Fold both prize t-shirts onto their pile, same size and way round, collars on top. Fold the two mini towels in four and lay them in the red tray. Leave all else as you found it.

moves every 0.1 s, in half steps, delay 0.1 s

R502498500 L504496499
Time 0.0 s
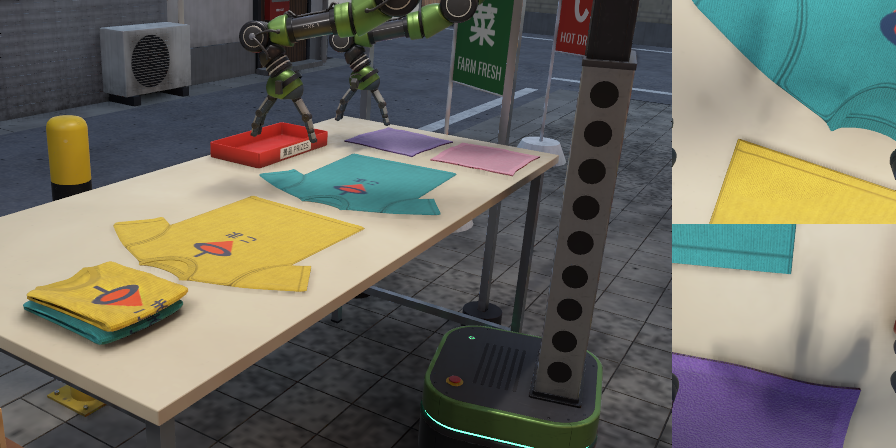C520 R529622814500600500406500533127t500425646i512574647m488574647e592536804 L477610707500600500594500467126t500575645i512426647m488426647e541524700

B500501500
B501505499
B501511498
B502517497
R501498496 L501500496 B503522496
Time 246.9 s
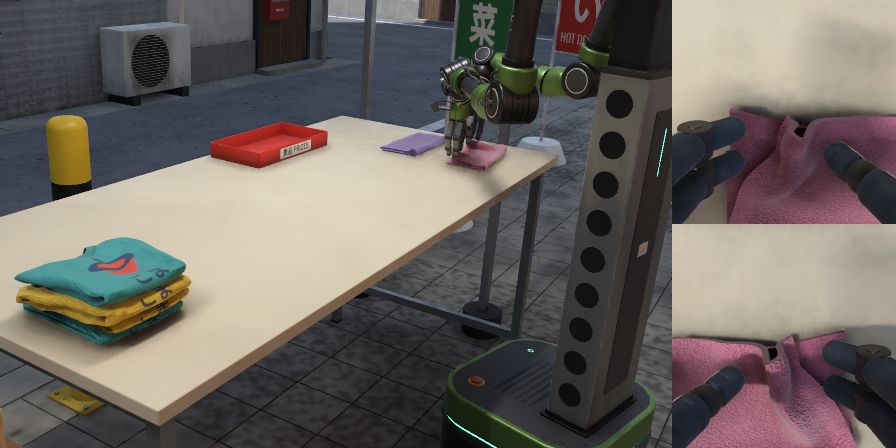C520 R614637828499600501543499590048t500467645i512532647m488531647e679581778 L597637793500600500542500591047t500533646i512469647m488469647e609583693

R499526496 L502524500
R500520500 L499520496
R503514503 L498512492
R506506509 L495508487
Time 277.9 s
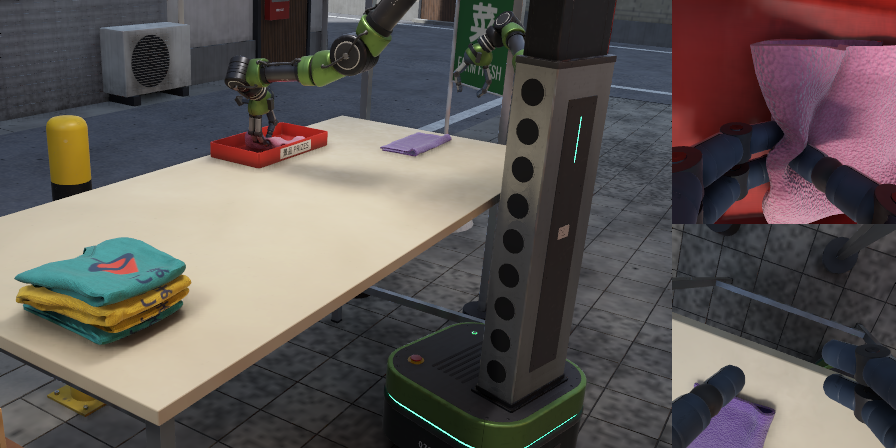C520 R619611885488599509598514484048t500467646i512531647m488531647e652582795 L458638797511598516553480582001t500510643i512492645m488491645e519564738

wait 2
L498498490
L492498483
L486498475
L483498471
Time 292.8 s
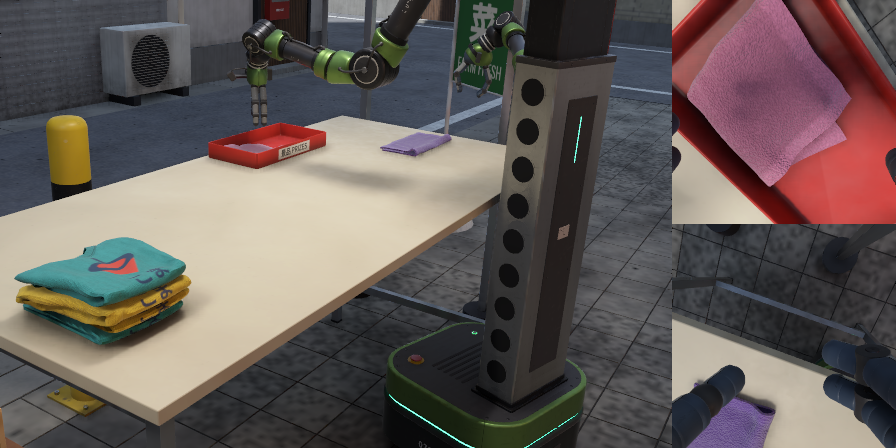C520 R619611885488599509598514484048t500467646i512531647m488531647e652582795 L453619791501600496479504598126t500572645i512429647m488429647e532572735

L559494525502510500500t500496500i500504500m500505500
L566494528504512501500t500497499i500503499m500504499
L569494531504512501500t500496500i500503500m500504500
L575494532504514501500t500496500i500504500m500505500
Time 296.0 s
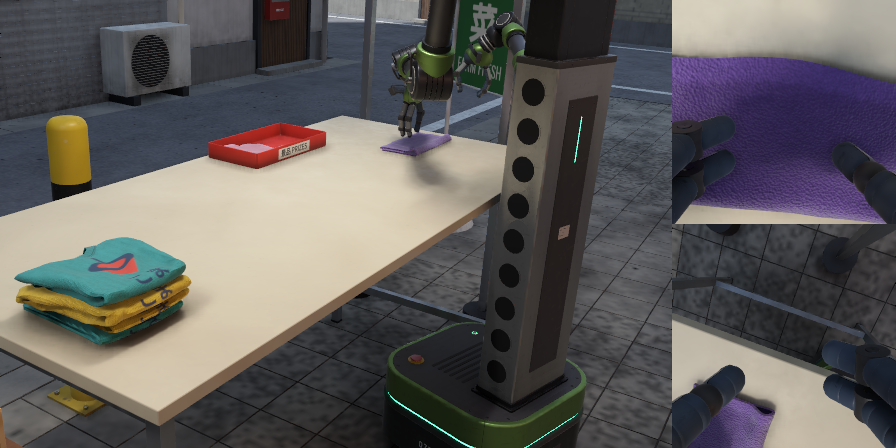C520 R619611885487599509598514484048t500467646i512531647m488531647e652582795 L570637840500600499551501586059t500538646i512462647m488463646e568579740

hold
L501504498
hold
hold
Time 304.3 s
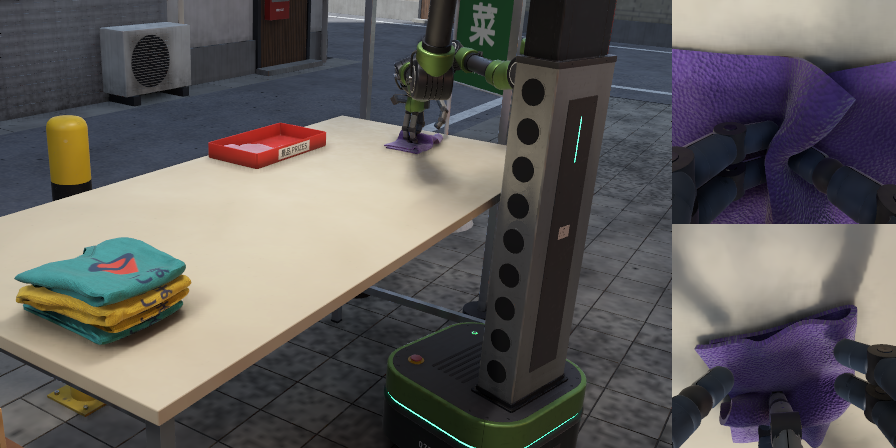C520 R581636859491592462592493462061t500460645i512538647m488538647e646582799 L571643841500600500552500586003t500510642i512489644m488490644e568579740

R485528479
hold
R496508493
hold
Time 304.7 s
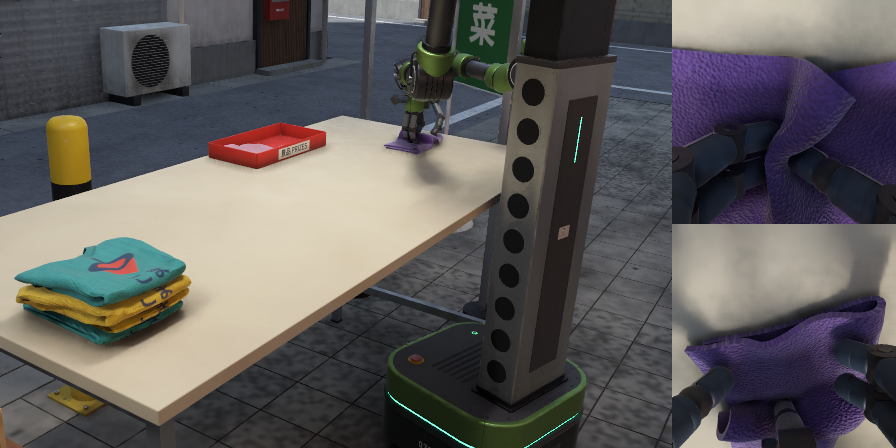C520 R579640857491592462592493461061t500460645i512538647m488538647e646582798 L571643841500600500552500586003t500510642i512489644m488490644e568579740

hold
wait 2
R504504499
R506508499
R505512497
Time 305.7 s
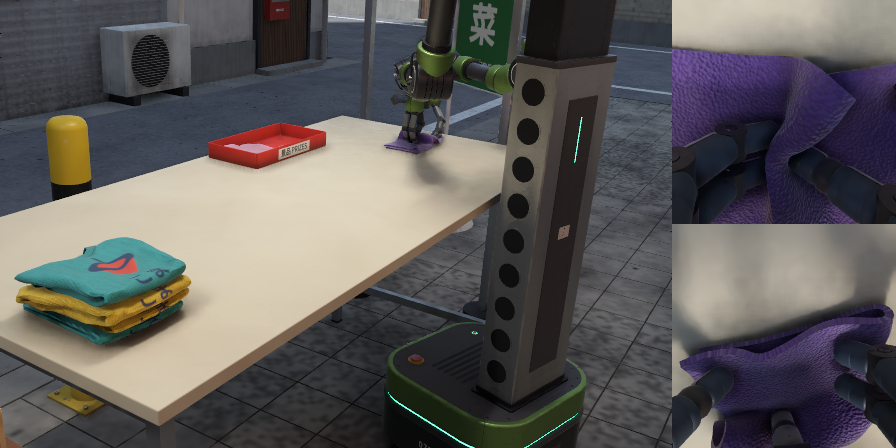C520 R580641857491592462592493461062t500460645i512538647m488538647e646582798 L571643841500600500552500586003t500510642i512489644m488490644e568579740

R501500498
R501502498500502500500
R503502497500508500500 Lm500512495
R507500494500512500500
R509500494500516500500
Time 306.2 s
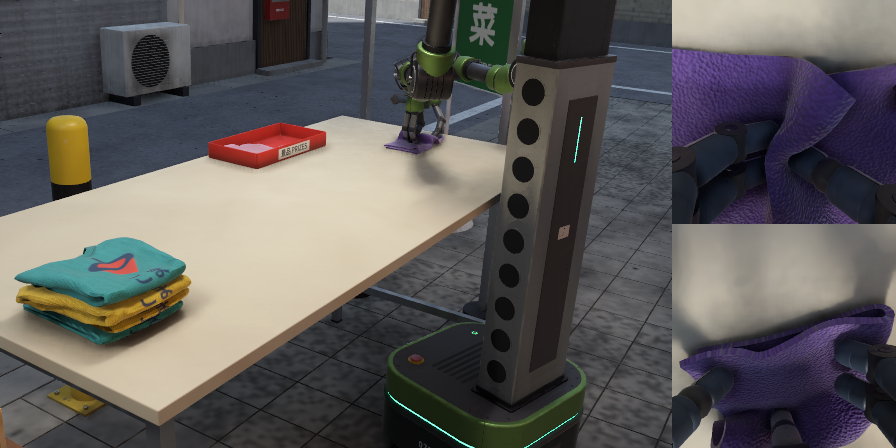C520 R580642857490592462591493460062t500460645i512539647m488538647e646582797 L571643841500600500551500586003t500510642i512489645m488490644e568579740

R511500493500520500500i500501500 Li500512495
R510502491500522500500
R512502491500524500500
R510500489500524500500
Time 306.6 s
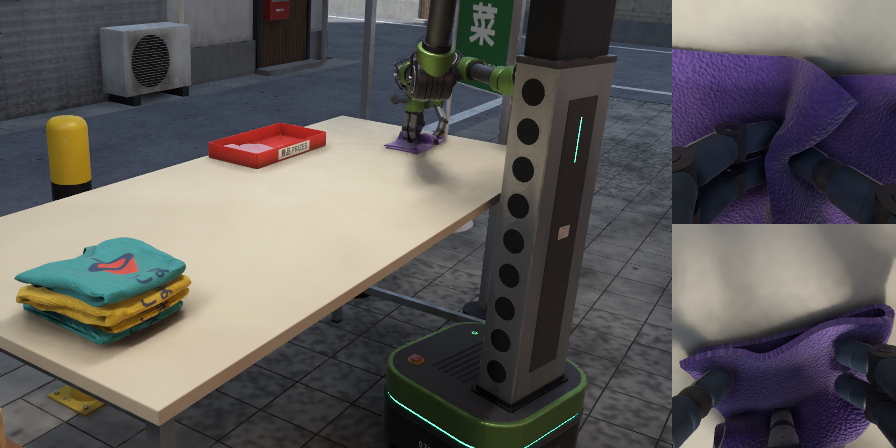C520 R581642856486592463587493450062t500460645i512539647m488538647e649582794 L571643841500600500552500586003t500510642i512489644m488490644e568579740

R510500489500524500500
R510500489500522500500
R510502489500520500500
R508502492500518500500
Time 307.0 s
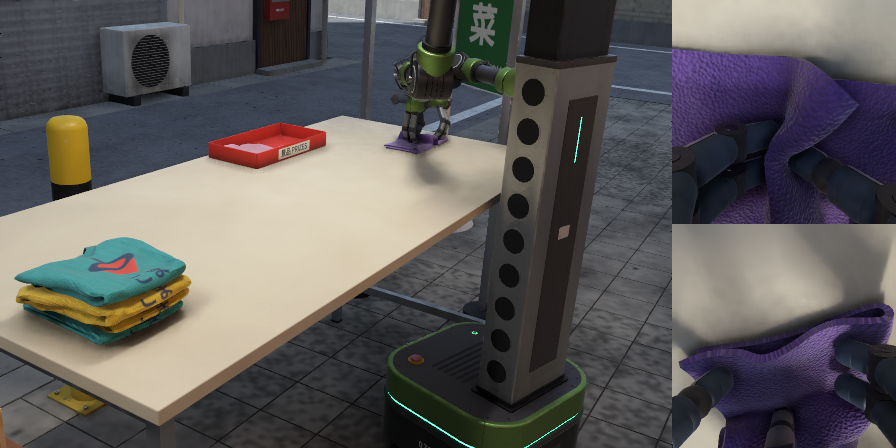C520 R583642854481592465579493439062t500460645i512539647m488538647e652583789 L571643841500600500552500586003t500510642i512489644m488490644e568579740

R506502492500514500500
R505500495500510500500
R503500495
R501500498500504500500
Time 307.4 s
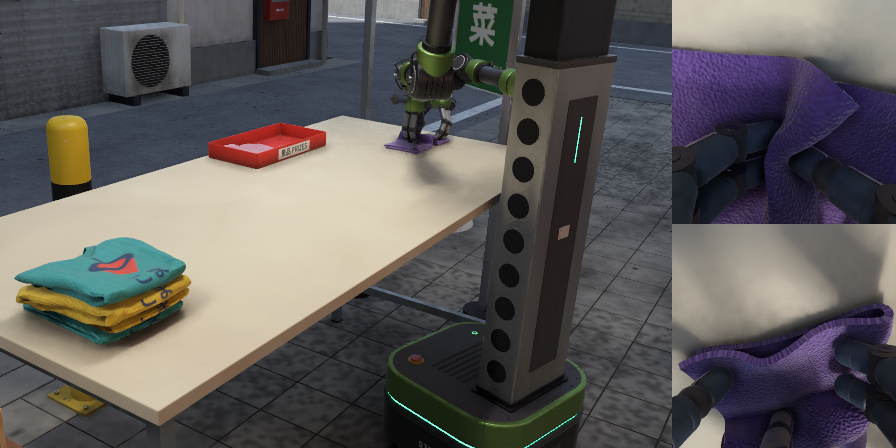C520 R584642853478592467573493432062t500460645i512539647m488538647e653583786 L571643841500600500552500586003t500510642i512489644m488490644e568579740

hold
Ri500502500
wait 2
R502492500
R504482501 L501508496501500498500
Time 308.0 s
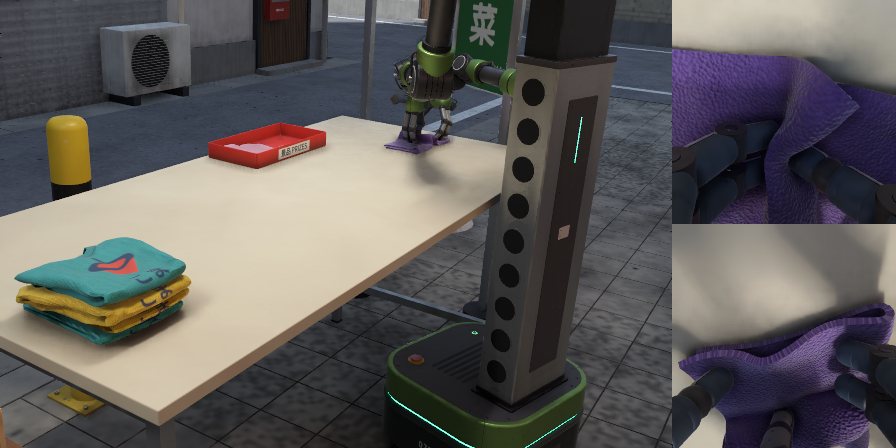C520 R584642853477592467572493431062t500460645i512539647m488538647e654583785 L571643841500600500552500586003t500510642i512489644m488490644e568579740

R508472506i500501500
R509468512i500499500 L501504496
R513466520i500499500 L501496496
R518466525 L501486496
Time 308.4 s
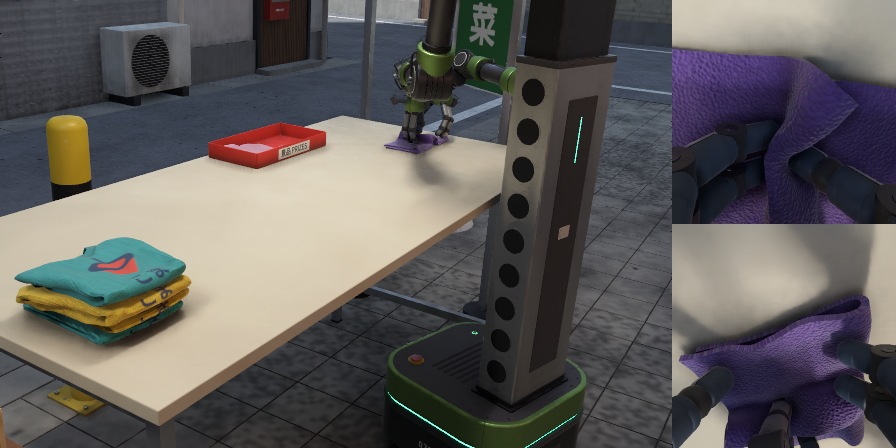C520 R585638854477592467572493431063t500460645i512540647m488538647e654583786 L571643841501600501552499586003t500510642i512489644m488490644e568579740

R521464528 L501474498t500485493
R523462529502498500500 L501464498
R526464533504494499500 L501454498i500512495
R529466534506490501500 L500450498
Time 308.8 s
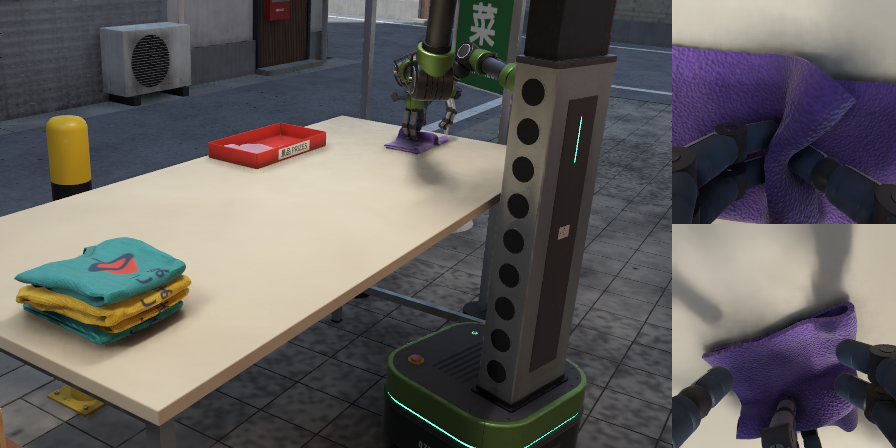C520 R588632859477592467572493431062t500460645i512539647m488538647e652583788 L571640841501600500552499586002t500509642i512489644m488490644e568579739

R532468540509486502500 L500444498
R532468542511484502500 L500442498
R532468542511484502500 L500438498
R532468542511484502500 L500438498
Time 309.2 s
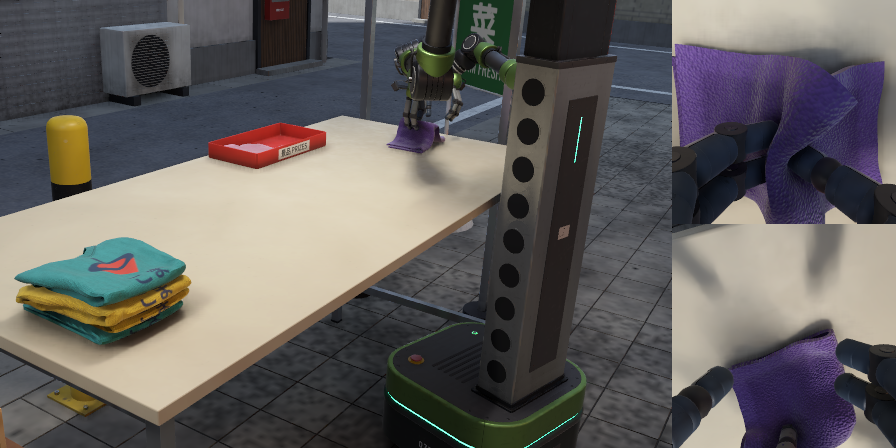C520 R593627866479593470577497436062t500460645i512539647m488538647e651583791 L571631841501600500552499586002t500509642i512489644m488490644e568579739

R532468540511484502500 L501436498
R532470540511484502500 L501436498
R530470538509484502500 L501436498
R529472536509484502500 L500438498
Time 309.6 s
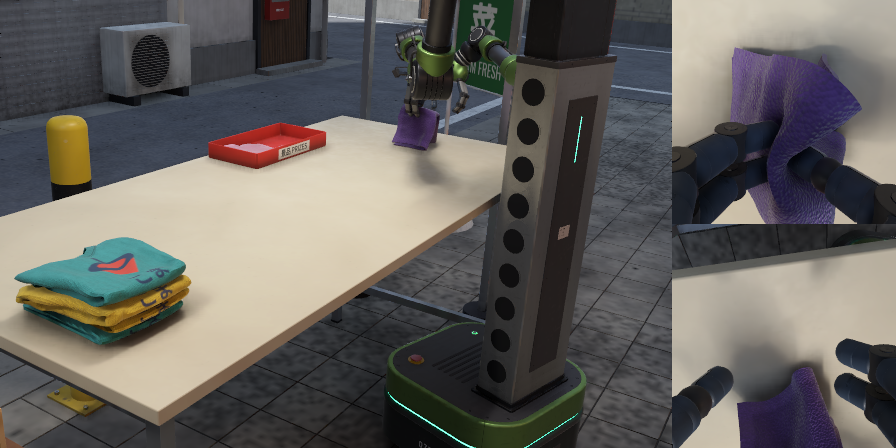C520 R599621874480595474583502444062t500460645i512539647m488538647e650582797 L571619840501600501551499586002t500509642i512489644m488490644e568579741

R527474535509486502500 L500442498
R526474533509486502500 L500444498
R523476529509488502500 L499448496
R523476527507488503500 L499452496
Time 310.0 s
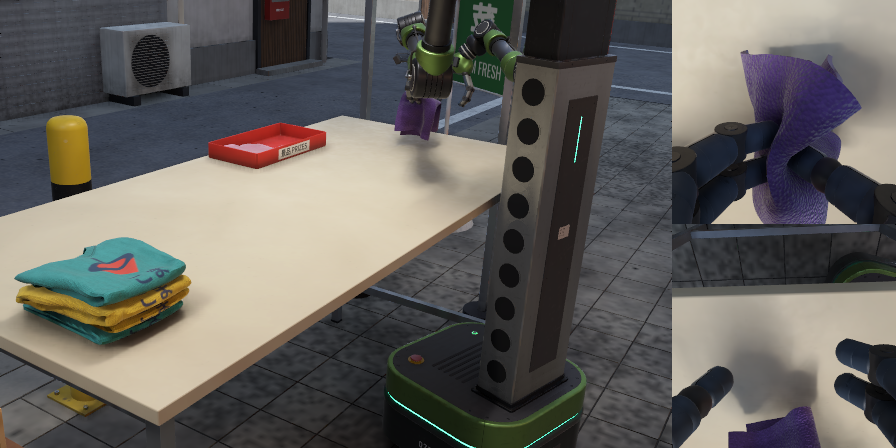C520 R604617880481595477587506452062t500460645i512539647m488538647e649581802 L571609841501600500552499586002t500509642i512489644m488490644e568578743

R520480522507490503500 L500460498
R517482519504492501500 L500466498
R511488512 L500478498
R505494505502498500500
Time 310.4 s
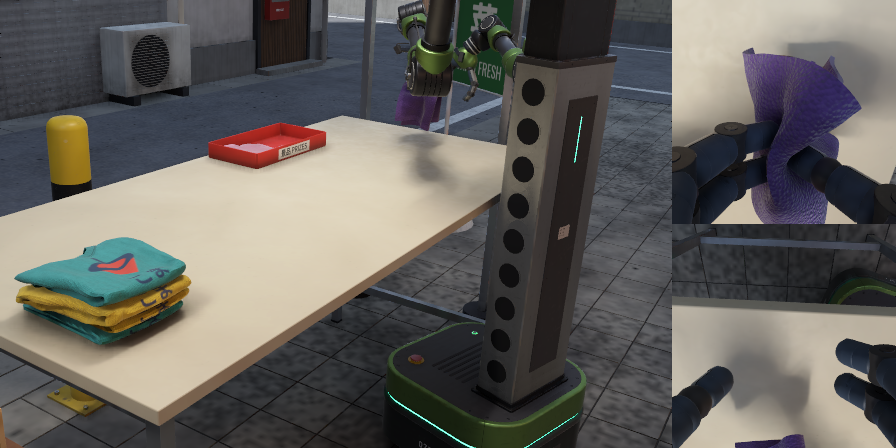C520 R607614884481596479590508456062t500460645i512539647m488538647e649581805 L571603841501600500552499586002t500509642i512489644m488490644e568578744

hold
L501498496
L501498496
hold
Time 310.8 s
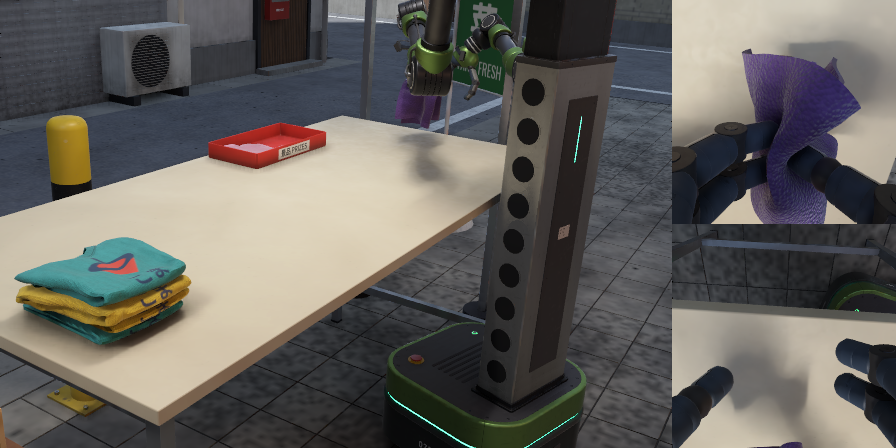C520 R608614885481596480590508457062t500460645i512539647m488538647e649581806 L571602841501600500552499586002t500509642i512489644m488490644e568578745

hold
hold
hold
hold
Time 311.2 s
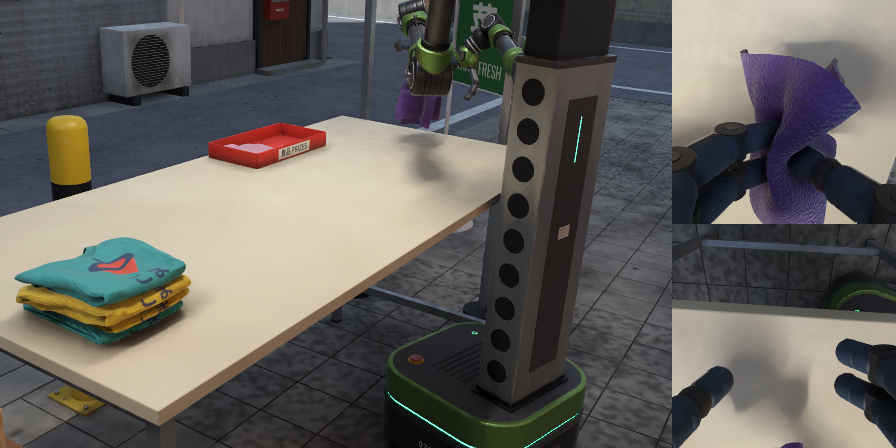C520 R608614885481596480590508457062t500460645i512539647m488538647e649581806 L571602841501600500552499586002t500509642i512489644m488490644e568578745

hold
hold
hold
hold
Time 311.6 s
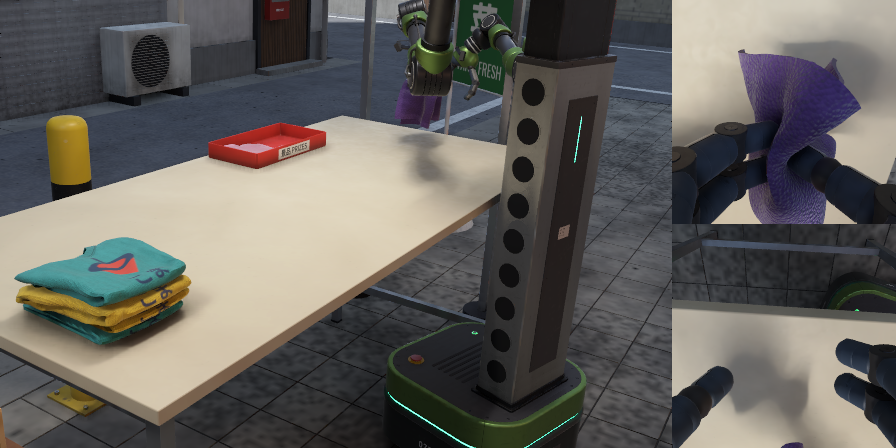C520 R608614885481596480590508457062t500460645i512539647m488538647e649581806 L571602841501600500552499586002t500509642i512489644m488490644e568578745

L488498501
L477496505
L458494514
L445492519
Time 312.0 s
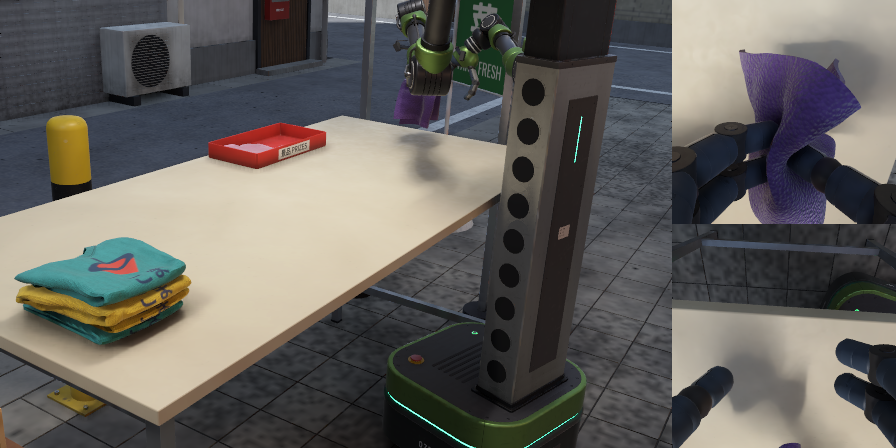C520 R608614885481596480590508457062t500460645i512539647m488538647e649581806 L569602841501600500552499586002t500509642i512489644m488490644e567577746

L429492523500502502500
L416490528
L405488533
L397488534
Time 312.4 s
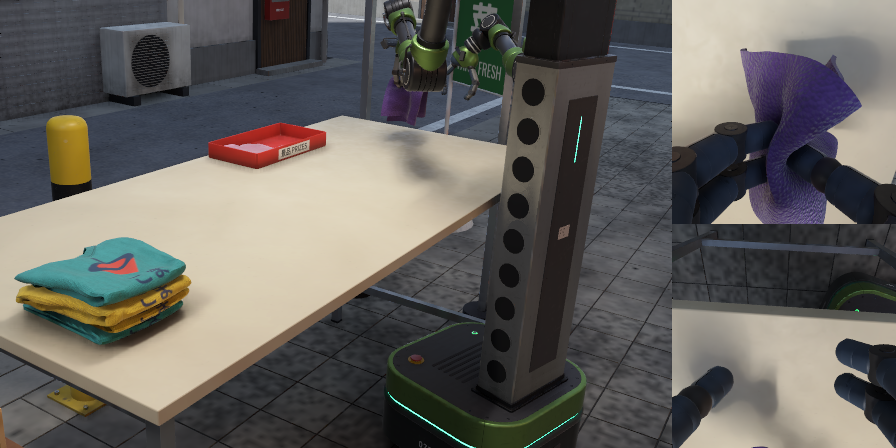C520 R608614885481596480590508457062t500460645i512539647m488538647e649581806 L559601845500600500552500585002t500509642i512489645m488490644e564575750

L391490534
L387490535500502500500
L385492533
L383492534500502502500
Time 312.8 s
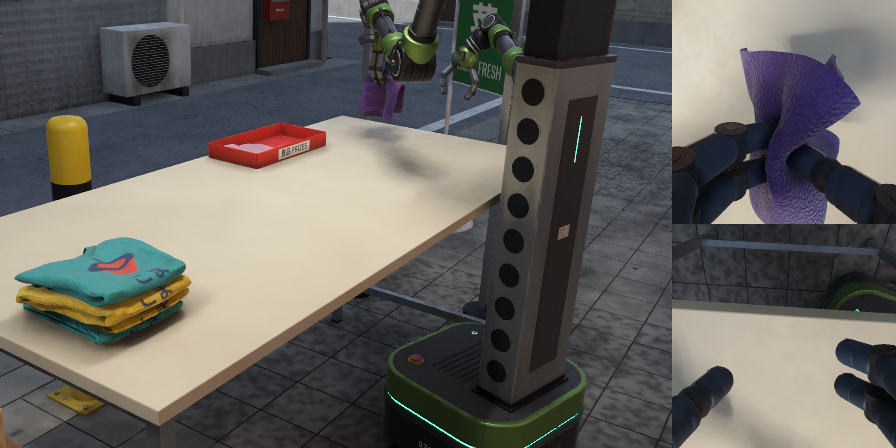C520 R608614885481596480590508457062t500460645i512539647m488538647e649581806 L541599851500600500552500585002t500509642i512489645m488490644e556571758

L384496531500502502500
L388496529
L392496521500502500500i500513495
L396498514
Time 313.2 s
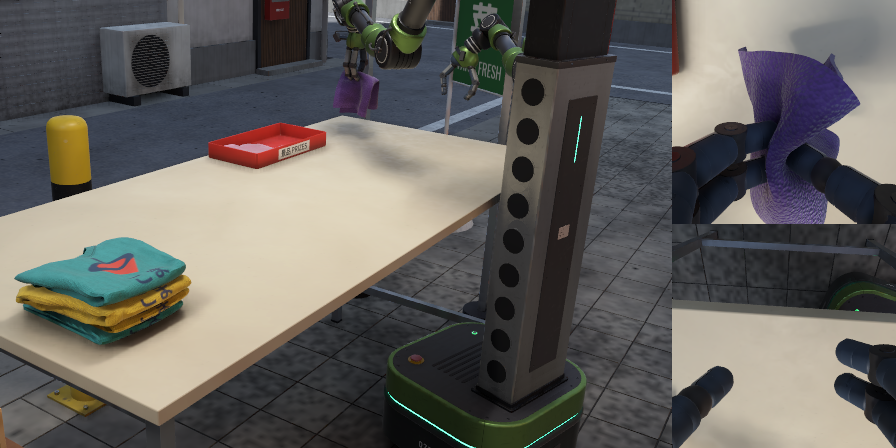C520 R608614885481596480590508457062t500460645i512539647m488538647e649581806 L521599857500600499554501584002t500509642i512489645m488490644e546564766

L402500504
L408502495m500512495
L420504484
L432508473
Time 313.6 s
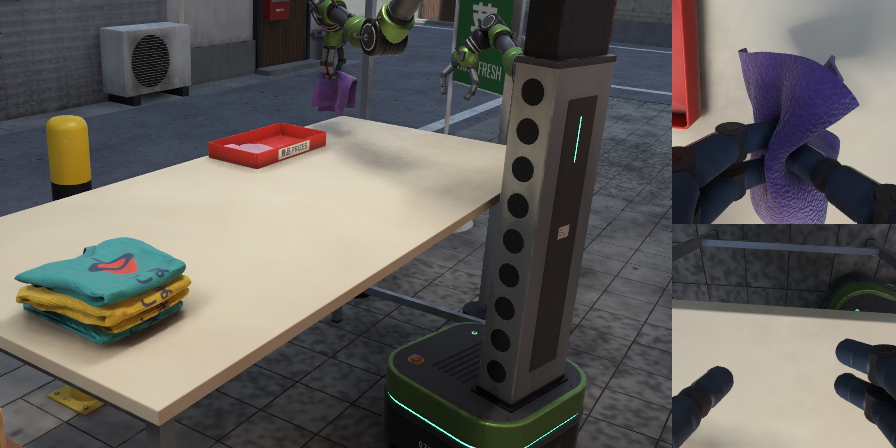C520 R608614885481596480590508457062t500460645i512539647m488538647e649581806 L504599859500600499554501584002t500509642i512489645m488490644e537557771

L442512464
L450512460
L460516460
L468518458
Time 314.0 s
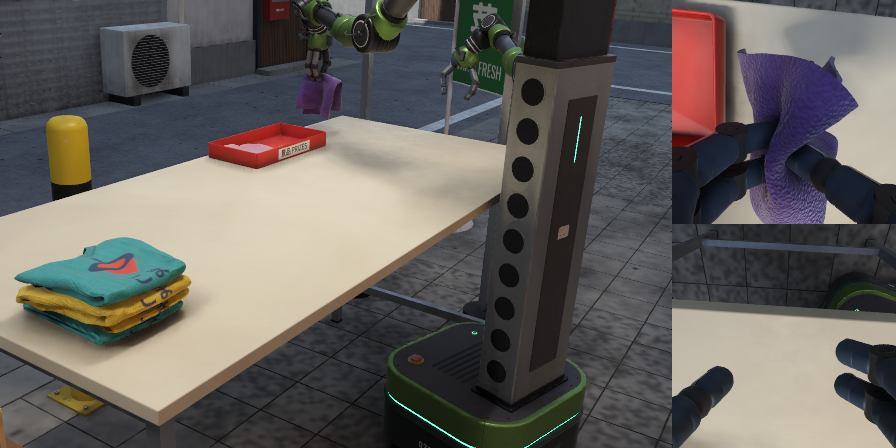C520 R608614885481596480590508457062t500460645i512539647m488538647e649581806 L493601855500600499554500584002t500509642i512490645m488490645e532555769

L474522459
L476524458
L478526460
L476526460
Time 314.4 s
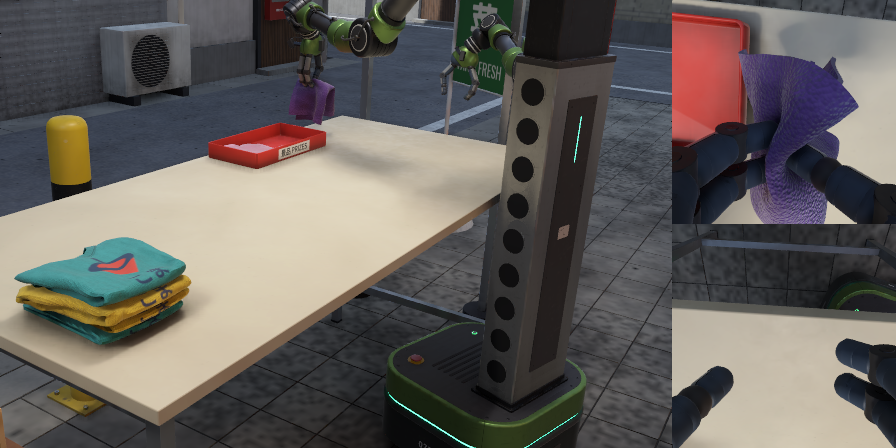C520 R608614885481596480590508457062t500460645i512539647m488538647e649581806 L488605847500600500554500584002t500509642i512490645m488490645e531558764

L479528462
L479530464
L482532465502500500500
L482532469504500499500
